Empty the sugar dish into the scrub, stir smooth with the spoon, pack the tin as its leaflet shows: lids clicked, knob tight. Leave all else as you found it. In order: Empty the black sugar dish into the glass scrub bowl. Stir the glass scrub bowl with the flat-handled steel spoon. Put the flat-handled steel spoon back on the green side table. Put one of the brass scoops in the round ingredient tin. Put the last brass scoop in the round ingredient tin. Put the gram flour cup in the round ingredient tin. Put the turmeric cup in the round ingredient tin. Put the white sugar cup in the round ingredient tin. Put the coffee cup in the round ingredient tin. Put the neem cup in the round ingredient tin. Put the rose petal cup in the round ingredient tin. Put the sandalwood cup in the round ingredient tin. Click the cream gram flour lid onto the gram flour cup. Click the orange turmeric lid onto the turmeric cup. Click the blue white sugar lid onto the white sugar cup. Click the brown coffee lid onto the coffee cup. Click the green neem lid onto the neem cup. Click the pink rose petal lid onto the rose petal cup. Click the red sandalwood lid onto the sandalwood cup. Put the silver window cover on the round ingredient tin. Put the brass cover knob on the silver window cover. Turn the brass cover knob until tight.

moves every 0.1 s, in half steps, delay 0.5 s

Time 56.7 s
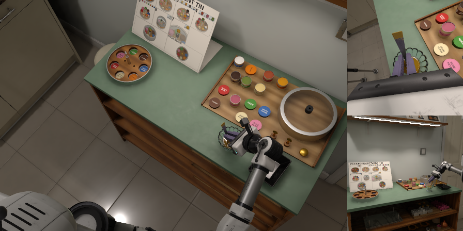C564 R529805376448568553572500570009e508781271

R468500495
R472500482
R488500472
R503500468
R520500475
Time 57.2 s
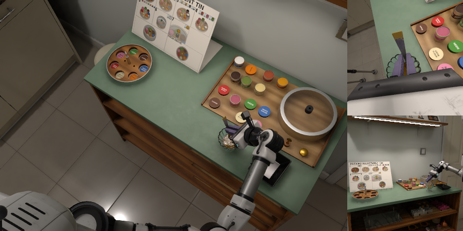C564 R529805382449568552572500570009e509779278

R528500486
R532500505
R528500518
R512500530
R497500532
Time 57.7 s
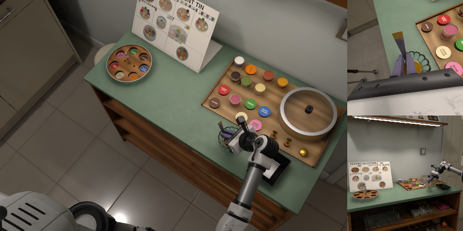C564 R525805377449568553572500570009e508781271

R480500525e498508512
R470500512
R468500495
R474498482
R488500470
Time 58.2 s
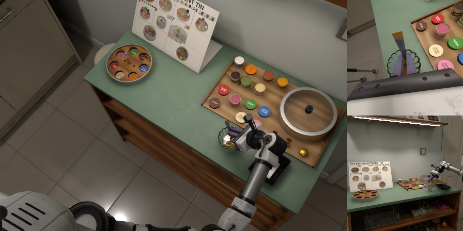C564 R531805380448568552571500570009e509779276

R503500470
R517500482
R524498500
R517490511
R504478515
